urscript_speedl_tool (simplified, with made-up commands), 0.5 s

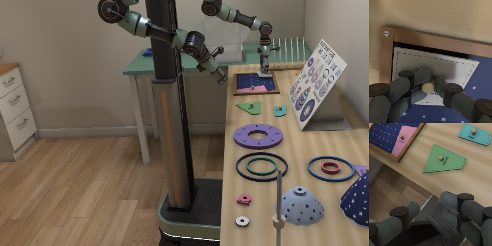R 95 485 1441, 38 76 52, 48 31 -82, 23, tips 0 -21 146, 12 19 147, -12 19 147. L 394 645 1968, -1 100 0, -1 0 -100, 4, tips 0 12 145, 12 -8 147, -12 -11 147. Base. Camera 1469, -4 43 90, 100 10 0

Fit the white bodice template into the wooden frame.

right: speedl(in_tool([0.000, 0.000, 0.000, 0.00, 0.00, 0.00]), a=5)
right: rq_move(208)
right: set_thumb([0.000, 0.000, 0.000])
right: set_index([0.000, 0.000, 0.000])
right: set_middle([0.000, 0.000, 0.000])
left: speedl(in_tool([0.004, -0.003, 0.016, 0.02, 0.01, 0.00]), a=5)
left: rq_move(255)
left: set_thumb([0.000, 0.000, 0.000])
left: set_index([0.000, 0.000, 0.000])
left: set_middle([0.000, 0.000, 0.000])
set_base([0.000, 0.000, 0.000])
